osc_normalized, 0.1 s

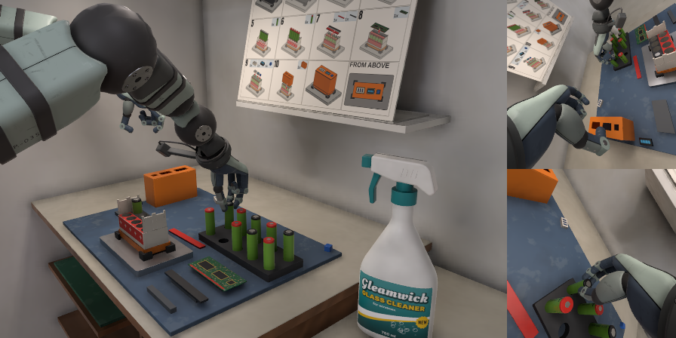R 613 17 72, 0 0 -100, 94 34 0, 11, tips 13 28 104, 20 51 105, 5 51 105, -8 34 53. L 544 263 186, 0 0 -100, -70 71 0, 31, tips 12 -9 91, 13 -70 92, 5 -37 62, -8 -34 55. Base. Camera 192 -672 378, 55 79 -28, 81 -58 -2

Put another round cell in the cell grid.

[-0.002, 0.000, 0.054, 0.000, -0.008, 0.000, 1.00, 0.000, 0.000, 0.000, 0.000, 0.000, 0.000, 0.000, 0.000, 0.000, 0.000, 0.000, 0.000, 0.000, 0.000, 0.000, 0.000, 0.000, 0.000, 0.22, 0.000, 0.000, 0.000, 0.000, 0.000, 0.000, 0.000, 0.000, 0.000, 0.000, 0.000, 0.000, 0.000, 0.000, 0.000]
